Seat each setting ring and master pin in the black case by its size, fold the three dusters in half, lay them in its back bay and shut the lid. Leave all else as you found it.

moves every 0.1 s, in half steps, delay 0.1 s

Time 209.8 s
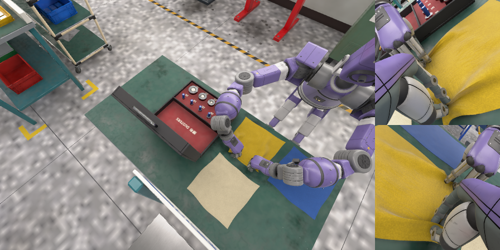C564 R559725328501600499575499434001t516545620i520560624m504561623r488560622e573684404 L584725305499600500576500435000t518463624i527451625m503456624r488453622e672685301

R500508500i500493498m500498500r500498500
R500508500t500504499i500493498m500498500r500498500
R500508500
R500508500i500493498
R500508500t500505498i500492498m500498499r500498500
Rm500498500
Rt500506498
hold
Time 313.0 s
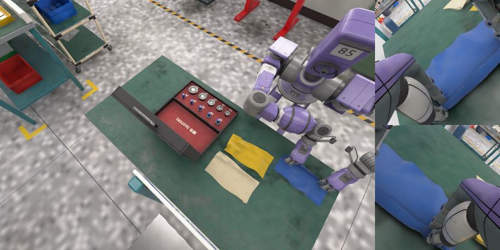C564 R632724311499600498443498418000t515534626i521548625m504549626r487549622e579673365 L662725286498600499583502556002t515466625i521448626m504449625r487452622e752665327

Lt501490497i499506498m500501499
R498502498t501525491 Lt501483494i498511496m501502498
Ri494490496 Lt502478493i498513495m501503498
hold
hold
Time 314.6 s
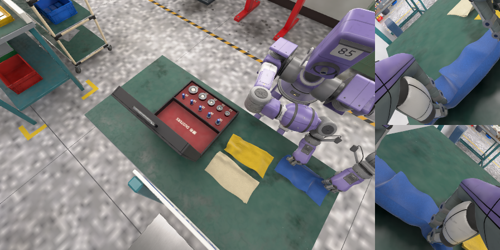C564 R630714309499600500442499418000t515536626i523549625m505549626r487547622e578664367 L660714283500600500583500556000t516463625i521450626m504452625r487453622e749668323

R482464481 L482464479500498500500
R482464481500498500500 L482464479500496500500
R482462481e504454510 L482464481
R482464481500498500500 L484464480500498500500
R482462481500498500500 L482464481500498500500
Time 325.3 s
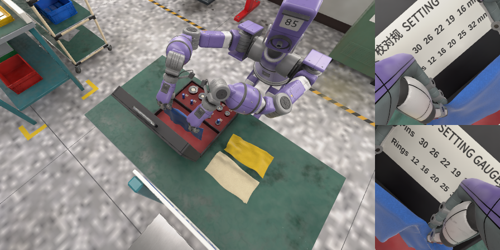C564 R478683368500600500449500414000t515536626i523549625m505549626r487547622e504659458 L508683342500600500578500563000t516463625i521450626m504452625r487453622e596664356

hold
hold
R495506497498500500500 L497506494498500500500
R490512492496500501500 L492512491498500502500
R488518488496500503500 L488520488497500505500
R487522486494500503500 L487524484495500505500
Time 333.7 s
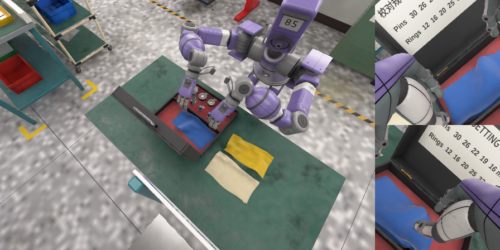C564 R502692381500600500449500414036t552547618i523602624m504594630r486584624e502663475 L534692353500600501577499563024t515473625i521434626m504434625r488433622e616675340

Rt496548462i502528480r497546478
Rt488527478i501513488
Rt491509495i499502498m500502498
Rt498494506i494479517m499478513r501492506
Rt494479512i491445529m499431513r502455519
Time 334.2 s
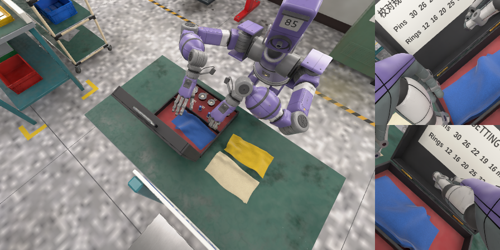C564 R502692381500600500449500414024t559600578i524636605m504641613r483639604e502663475 L534692353500600501577499563024t515473625i521434626m504434625r488433622e616675340

Rt483466511i492420522m501405480r506413500
Rt468458501i497431508m503425454r507414462
Rt465458496i500461498m502466455r505448447
Rt467456495i500486498r502486462
Rt470458491
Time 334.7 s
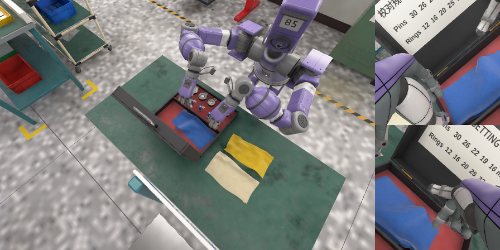C564 R502692381500600500449500414000t552587591i515560627m506544577r490541570e502663475 L534692353500600501577499563024t515473625i521434626m504434625r488433622e616675340

Rt472458490i499494499m500500498
R495504497t475460491m500500498
R490510492498502502500t475459490i498494498
R485520486495504505500t486458485
R480526481491504506500t491467495
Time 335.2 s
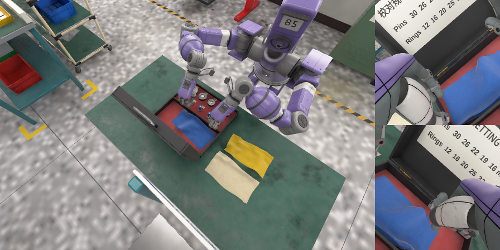C564 R500693380499600499448498415000t533565584i516554626m506543575r490540566e502664474 L534692353500600501577499563024t515473625i521434626m504434625r488433622e616675340

R477532475489504506500t495490498i497498499
R473536472489506508500t497494498
R473538472487506508500t498496499
R473538472487506508500t497498499i497498499
R473540472487506508500
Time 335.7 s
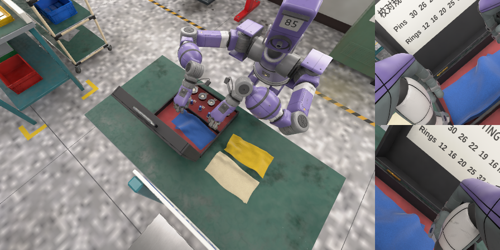C564 R493703373492599488445486418000t525544580i516553626m506543575r490540566e502669473 L534692353500600501577499563024t515473625i521434626m504434625r488433622e616675340

R473540472487506508500t498500500
R475544474489506508500e500518488
R478548477493504507500t499500500
R483546483495502505500t499500500
R490544488
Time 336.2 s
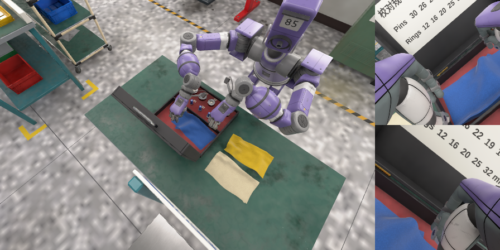C564 R486715365485597481442475422000t522544580i516552625m506543575r490540566e501675470 L534692353500600501577500563024t515473625i521434626m504434625r488433622e616675340

R495534493
R497526494
R497516496
hold
hold
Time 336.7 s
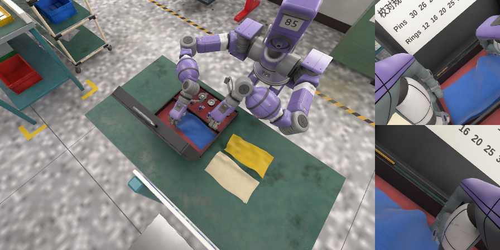C564 R485722363484597480442474423000t522544580i516552625m506543575r490540566e502679468 L534692353500600501577499563024t515473625i521434626m504434625r488433622e616675340

hold
R498502498
R495504495
R495504493
R497504492
hold
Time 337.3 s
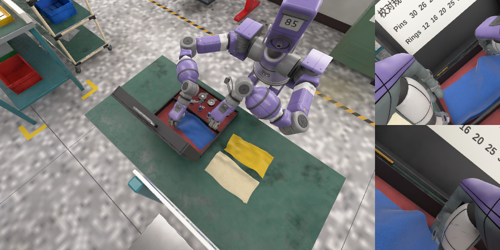C564 R484722362484597480442474423000t522544580i516552625m506543575r490540566e502680467 L534692353500600501577499563024t515473625i521434626m504434625r488433622e616675340

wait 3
R498502500
hold
R500504500
hold
R500504500i498498500
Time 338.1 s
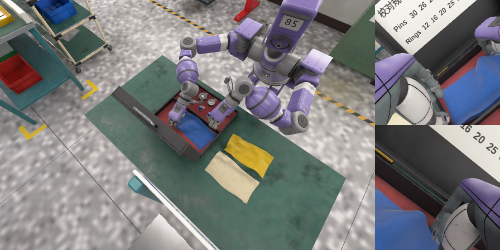C564 R483723362484597480442474423000t522544580i516552625m506543575r490540566e502680467 L534692353500600501577499563024t515473625i521434626m504434625r488433622e616675340

R500504500
R500504500i499497499
Ri500495498
R498504500i500495498
R497504505500500498500i500494498
R495504507i500494498
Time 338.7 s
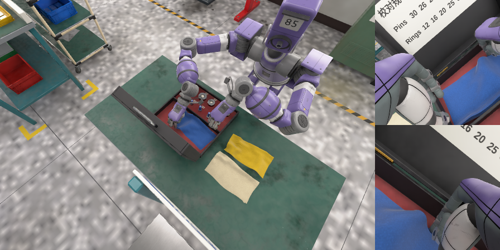C564 R483723362484597479442474423000t522544580i517549624m506543575r490540566e502680467 L534692353500600501577499563024t515473625i521434626m504434625r488433622e616675340

R492504510
R488504512i500499499 L500500500
R488504514i500501500
R487504517
R487504517i500503501
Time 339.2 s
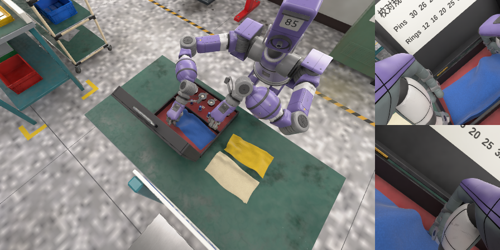C564 R481723364485597479442474423000t522544580i518544623m506543575r490540566e502681469 L534692353500600501577499563024t515473625i521434626m504434625r488433622e616675340

R487504517
R489504516i500501500
R489504518i500499500
R491504516i500497499
R492504514i500496499
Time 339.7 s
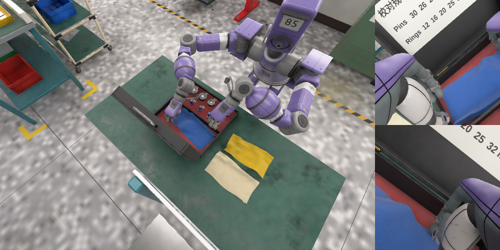C564 R478723369485597479442474423000t522544580i518546623m506543575r490540566e502681473 L534692353500600501577499563024t515473625i521434626m504434625r488433622e616675340

R494504511i500496498
R495504509
Ri500498499
hold
hold
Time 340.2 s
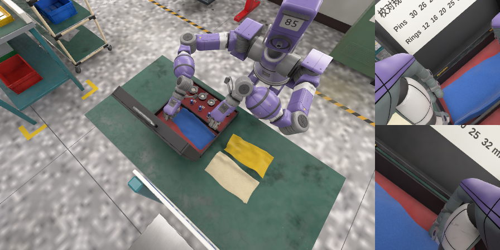C564 R477724371485597479442474423000t522544580i518541621m506543575r490540566e502681476 L534692353500600501577499563024t515473625i521434626m504434625r488433622e616675340

Ri500499499
R500496500 L506500497t500504500i500495500m500495500r500495500
R500480500502500500500 L515500493t500508500i500492500m500492500r500492500
R502456498504500497500i499502502 L528498487498502500500
R504440497506500497500i499506504 L537496481
R515432495508500497500i499507503 L545496478500502500500
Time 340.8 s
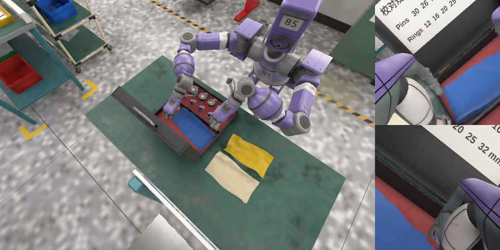C564 R477719371486597481442476422000t522544580i519541621m506543575r490540566e501679475 L537691351500600500578500563037t515479625i521427626m504427625r488427622e619676339

R533432492507498495500 L551498477
R549436488509498494500i500502501 L555500476
R560446485509496494500e503462469 L555500476
R570454484509496494500 L554502474
R573462485509496494500 L555502476
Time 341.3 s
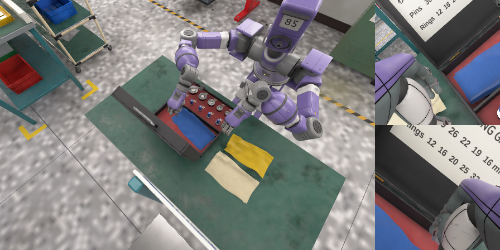C564 R487702369490599487442484420000t522544580i518546624m506543575r490540566e502670469 L551691345500600500578500562040t515481625i521426626m504426625r488426622e632678334

R576470483507496495500i499501500 L555504476
R578476482507496495500 L555502476
R580482482505496495500 L555502476
R582490482505498495500e509478458 L555504476
R582496482i500502501e513478457 L555504476e560504498
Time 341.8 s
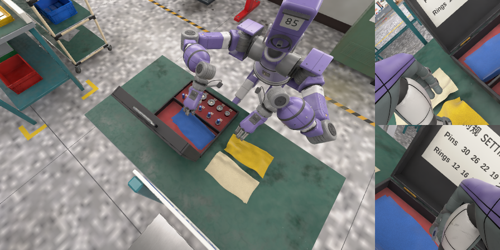C564 R509694365495600494445492417000t522544580i518546624m506543575r490540566e503665459 L566692339500600500578500562040t515481625i521426626m504426625r488426622e648680332

R582498482504498497500 L555502476e563498501
R582500482504498497500 L553502477500498500500e564496505
R582500482504498497500 L553506477e562502507
R580502482504498497500 L553510477
R580502482504498497500 L555512476
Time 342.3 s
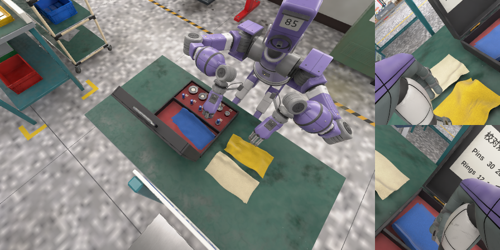C564 R532693360498600497446496416000t522544580i518547624m506543575r490540566e508659446 L581693332500600500578500563040t515481625i521426626m504426625r488426622e665681332

R582506482504498497500 L553514477
R582514480504498497500 L553518477500498500500
R579522476502496498500e535496443 L551522477
R575528475 L549526477
R571530476500496500500 L545526480
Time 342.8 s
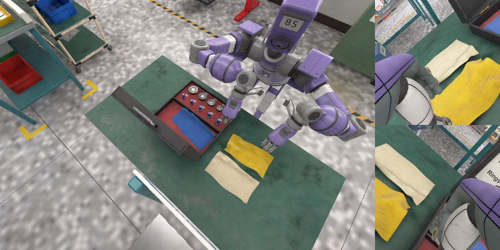C564 R554696355500600500448500415000t522544580i518547624m506543575r490540566e516658431 L596697326499600500577501564040t515481625i521426626m504426625r488426622e683682338

R561528479 L542522483500498500500
R546522484500498500500 L532516486
R532516488 L523512490
R521512492 L513508494
hold
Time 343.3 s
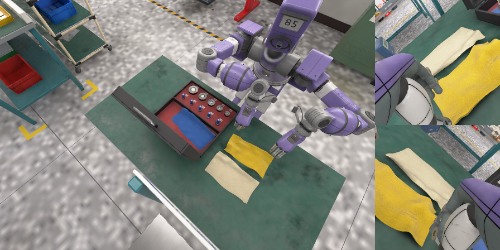C564 R569703349500600500449500414000t522544580i518547624m506543575r490540566e524660420 L606703322499600500577501564040t515481625i521426626m504426625r488426622e696680344

R502500500500498500500
L500500500
R500500500
Rt499501502i499504501
Rt499498518i498518504m500501511r500499505
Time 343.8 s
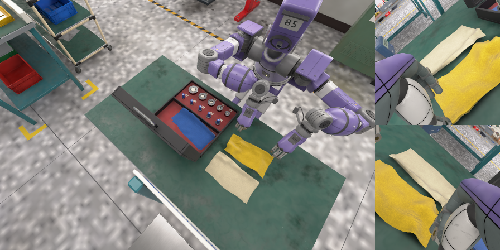C564 R570704349500600500450500413000t522544580i518547624m506543575r490540566e524660419 L606703321499600500577501564040t515481625i521426626m504426625r488426622e696679345

Rt496481538i500538504m499509531r499501525
Rt495458541i501550500m498538547r498527550
Rt495448525i504537498m498559538r497555549
Ri504525495m499553518r498563528
Rt499481498m500525502r500536507
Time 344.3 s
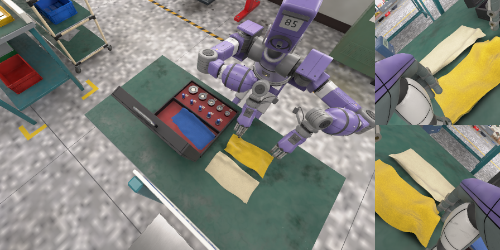C564 R570704349500600500450500413078t516500626i519598626m504588626r488576622e524660419 L606703321499600500577501564040t515481625i521426626m504426625r488426622e696679345

Rt500493498m500510499r500517498
Rr500507498
Rr500506499
Rt500502501i500493501m500496500r500498500 Lt500498500i500501500m500501500r500501500
R500502500t500508501i500488501m500490500r500490500 L500502500
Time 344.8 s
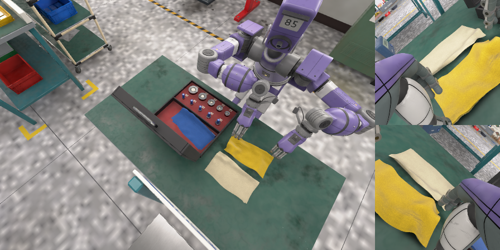C564 R570704349500600500450500413096t515488623i521606624m504606625r487606622e524660419 L606703321499600500577501564040t515481625i521426626m504426625r488426622e696679345

R498506500t500511501i500485501m500488500r500488500 L500506500
R498510500t500513501i500488500m500488500r500489500 L500510500
R498512500i500488500m500488500r500488500 L500514500
R498514500i500488500m500488500r500488500 L502516500
R498516498t500503498i500488500m500488500r500488500e496504503 L502516500
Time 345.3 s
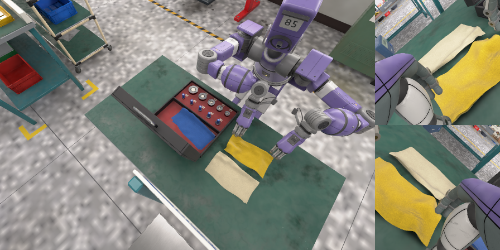C564 R569706349500600500450500413068t515504626i521584625m504588625r488588622e524662419 L606705321499600500577501564037t515479625i521427626m504427625r488426622e697679345

R498516498t500508499i500494500m500488500r500488500e496504503 L502516498
R498516500t500510500i500495500m500495500r500495500e498506500 L500516498
R498516500498500500500t500511500i500497500m500495500r500495500e498508500 L500516500
R496514501t500502500i500499500m500499500 L502516500
R496514501t500504500i500496500m500497500 L502516500
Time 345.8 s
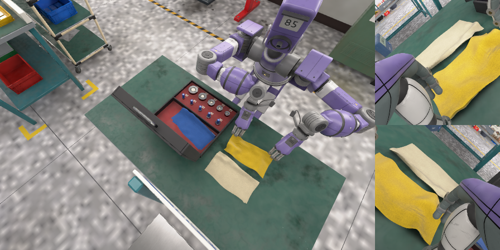C564 R569710349499600499450499413045t515515625i521574625m504575625r488575622e523663420 L607710321500600500577500564037t515479625i521427626m504427625r488426622e698680346

R498516500500498500500t500501500i500499500 L500516500
R498516500t500505500 L500516498
R496516501t500502500 L500516498498500500500
R496516501t500508499i500496499m500498499 L500516500
R498516500t500503500i501500500m501500500 L502516500
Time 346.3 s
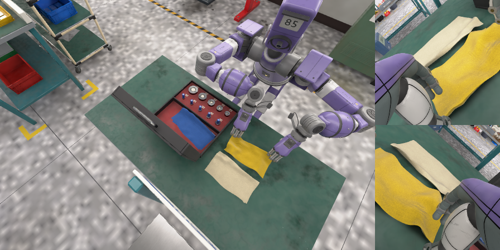C564 R568715349499600499451499413040t515518625i521573625m504573625r488574622e522666420 L607714321499600499577501564037t515479625i521427626m504427625r488426622e699680347

R498516498t500505499i500498500m500499500 L502516500
R498516498t500499500i500502500m500501500 L500516500
R498516500m500501500 L500516500
R498516500i500502500 L500516498
R498514500 L502516498
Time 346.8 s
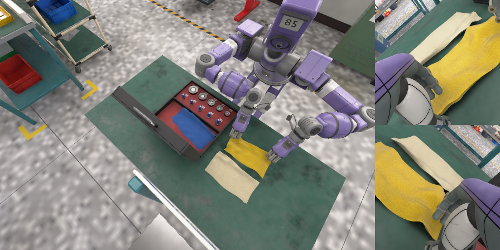C564 R567719349499600499451499413036t515521624i521572625m504573625r488574622e522669420 L607719321499600499577501564037t515479625i521427626m504427625r488426622e700680348

R496514499498500500500 L502516500
R498514500 L500514500
R498512500 L500512500
R498510500500498500500 L500510500
R500506500 L500506500
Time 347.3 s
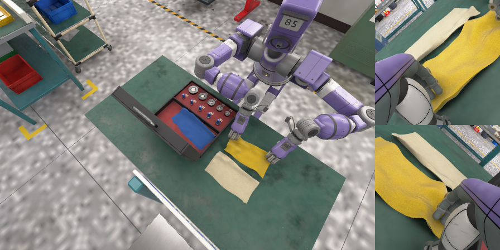C564 R567723349499600498451498413037t515521624i521573625m504573625r488574622e521671421 L607723320499600499577501564037t515479625i521427626m504427625r488426622e701681348

R500502500
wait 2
R500502500 L500502500
L500504500
R500504500 L500504500
R500504500 L500504500
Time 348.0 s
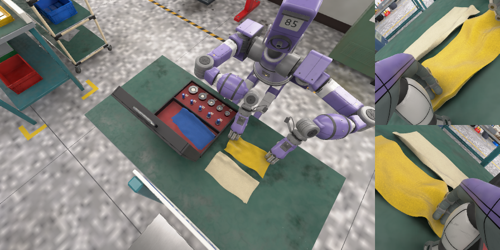C564 R566723349499600498452498413037t515521624i521573625m504573625r488574622e521672421 L607723320499600499577501564037t515479625i521427626m504427625r488426622e701681348

R500504500 L500506500
R500504500 L500506500
R500506500 L500506500
R500506500
L500504500
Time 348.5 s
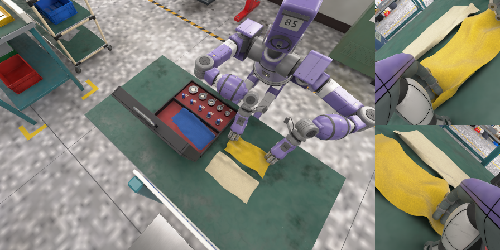C564 R567725349499600498452498412037t515521624i521573625m504573625r488574622e521673421 L607725320499600499577501564037t515479625i521427625m504427625r488426622e701681348

hold
hold
R500502498t500504500i500496500m500496500r500495500 L500504498t500494500i500505500m500505500r500506500
R497502496 L497504496
R497502494t500504500i500496500r500494500 L495504495i500505500m500505500r500506500
R497502492t500503500i500496500m500496500r500494500 L495504497t500495500i500506500m500505500r500506500
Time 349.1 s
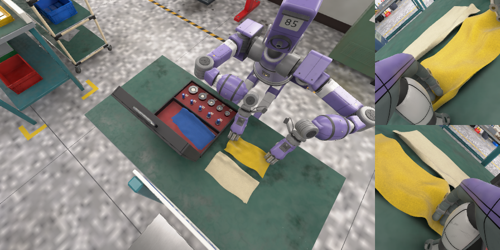C564 R566725348499600498452498412031t515524624i521570625m504570625r488569622e521673421 L606725320499600499577502564028t515474625i521430626m504431625r488432622e700681348

R497502492t500503500i500496500m500496500r500494500 L495504497t500495500i500506500m500505500r500506500
R497502492t500503500i500496500m500497500r500494500 L495504495t500495500i500506500m500505500r500506500
R497502494t500503500i500496500m500497500r500494500 L495504495t500495500i500506500m500505500r500506500
R497502494t500503500i500497500m500497501r500494500 L495504497t500495500i500506500m500505500r500506500
R497502492t500504500i500497500m500497501r500494500 L495504497t500495499i500506499m500505500r500506499
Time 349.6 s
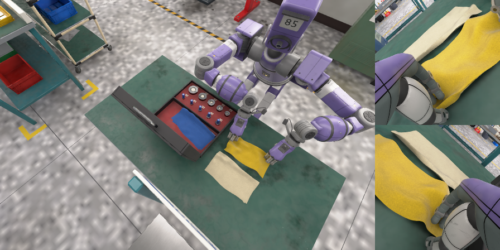C564 R565725347499600498452498413021t515528624i521563625m504564624r488560622e521673420 L605725319499600499577502564014t515467625i521438626m504438625r488440622e699683347

R497502492i500497501m500497501r500494500 L495504495t500495499i500507499m500505500r500506499
R497502492t499504500i500497501m500496501r500494500 L495504495t500495500i500507500m500505500r500506500
R497502492t499504501i500497501m500497501r500494500 L495504495i500505500m500505500
R497502494t500504500i500496500m500496500r500494499 Lt500495500i500506500m500505500r500505500
R497504496t500505500i500496500m500496500r500495499 Lt500494499i500507499m500505500r500505500
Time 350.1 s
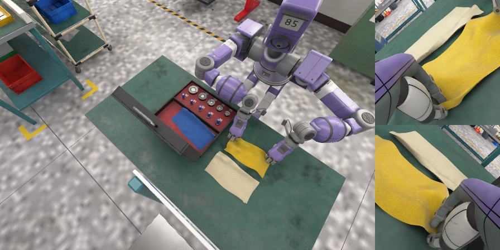C564 R564725345499600498452498413008t515533625i521556625m504556625r487551622e522673420 L604725317499600499577502564003t515464625i521446626m504446625r488449622e697684346

Rt500506499i500496500m500496500 L500504498t500497499i500507498m500505500
Rt500506500i500496500m500496500 L500504498500500500500m500505500
Rt500506500i500495500m500496501 Lt500493498i500503499m500501499
R500504500t500507499i500494499m500496500 Lt501486496i499506498m500501498
Rt500503499i500494498m500495500 Lt501480494i499509497m500503498
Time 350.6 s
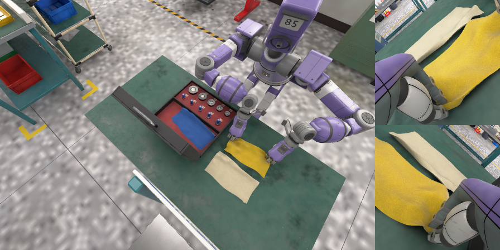C564 R564724345499600498452498412000t515537626i521552626m504552626r488547621e522673420 L603725317499600499577502564001t515465626i521449626m504449626r488453622e697684346

Rt500509497m500498498 L500502498t502477492i499512495m500504498
Rt501516495i499492497m500497498
Rt502523492i499489496m500496497
Rt502523492
Ri499488495
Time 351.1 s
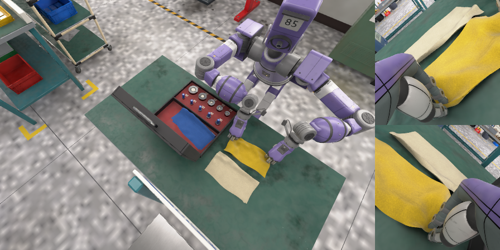C564 R564725345499600498452498412000t515538625i521551626m504550625r488547621e522673420 L604725317499600499577501564000t516462625i523449626m504450625r488453622e697684346

hold
R498502498m500495498
R498496500 L498496498
R498490500500502500500 L498488498
R500482500 L498482498
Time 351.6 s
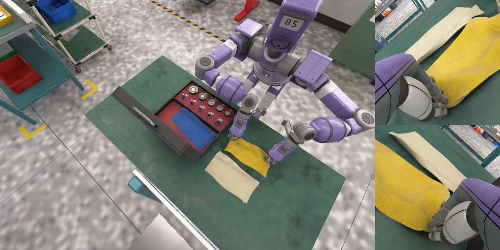C564 R564724345499600498452498413000t515540625i522552626m503550625r488547621e522673420 L603724317499600499577501564000t515461625i523449626m504450625r488453622e697684346

R502476502502502500500 L499476496
R500472502 L499472496502500500500
R500470500 L497470496
R500474500502502500500 L497474496
R500478502 L497478496
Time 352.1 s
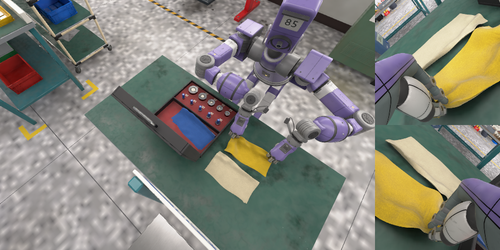C564 R564717345500600499450499413000t515540625i522552626m503550625r488547621e522670420 L603717316499600500577501564000t515461625i523449626m504450625r488453622e695683345

R500482502 L500484498
R500488500 L498488500
hold
hold
R500500500 L500498498
R495490497 L497490494
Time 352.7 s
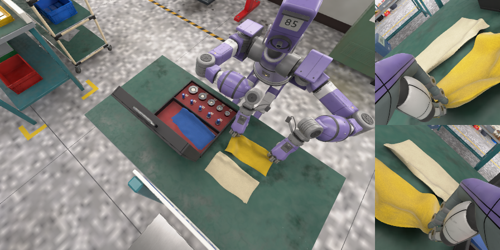C564 R564714345500600500450500414000t515540625i522552626m503550625r488547621e522668420 L603714316499600500577501564000t515461625i523449626m504450625r488453622e694683344

R493478493500502498500 L492480489502500498500
R488466490e502476502 L485468484
R483456487500504500500 L482460479
R481448483500504500500 L479452475
R480444481500504500500 L477448474
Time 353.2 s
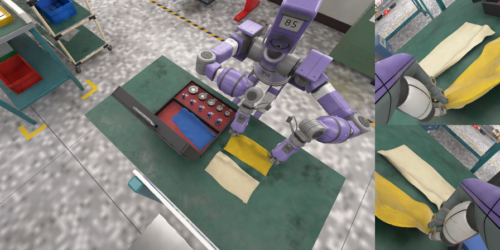C564 R562707343500600500448500414000t515540625i522552626m503550625r488547621e523664420 L600707313500600500577499564000t515461625i523449626m504450625r488453622e688684340

R476444480 L475446474500502500500m501504498
R472444480500502500500 L473446474
R470448481 L469448475e446484481
R467452483500502500500 L466452478e446478483
R460452483 L462452480
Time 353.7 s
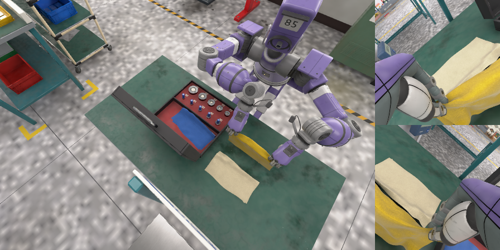C564 R554691337501600500446501416000t515540625i522552626m503550625r488547621e525656420 L592691305500600501577499564000t515461625i523449626m505450625r488453622e671681334

R457456485 L458456483
R450462492498500500500 L452460490498500500500
R446470503 L447468499
R444480514e480490526 L443476510
R443488520 L442484518
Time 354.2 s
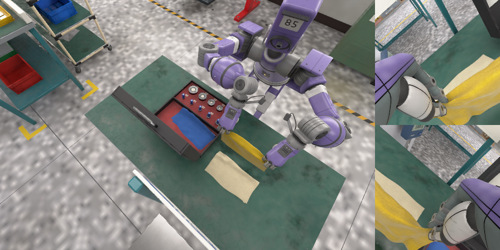C564 R543681335501600500446500416000t515540625i522552626m503550625r488547621e524654422 L580681302501600501577499563000t515461625i523449626m505450625r488453622e658676331

R442494526 L441492524
R444500530 L442498528
R444500530 L442500530
R444498530 L442500530
R444500530 L444500530
